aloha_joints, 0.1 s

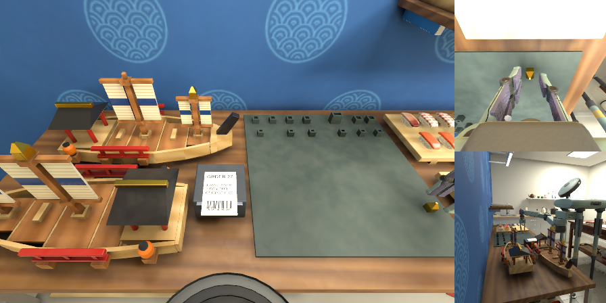R joints 99 101 -86 71 -72 102 -115, 507 -504 60, 0 17 -98, -100 1 0, 33. Torso joints 620. Base. Head 0 46. Camera 237 0 491, 70 0 -72, 0 -100 0
[1.728, 1.765, -1.501, 1.240, -1.250, 1.778, -2.010, 0.28, 0.620, 0.000, 0.000, 0.000, 0.002, 0.801]

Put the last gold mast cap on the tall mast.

[1.728, 1.762, -1.502, 1.244, -1.252, 1.774, -2.008, 0.28, 0.620, 0.000, 0.000, 0.000, 0.003, 0.801]
